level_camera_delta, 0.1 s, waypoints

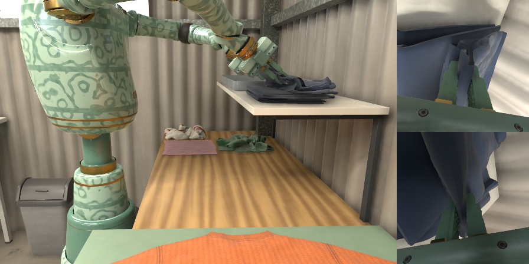R 247 48 899, 79 61 9, 61 -79 2, 10. L 238 48 1105, 79 61 -7, 62 -79 2, 13. Base. Camera 1229, 0 23 97, 100 0 0

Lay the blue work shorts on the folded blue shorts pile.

R485501500500500500496 L485502502500500500496 B500500500
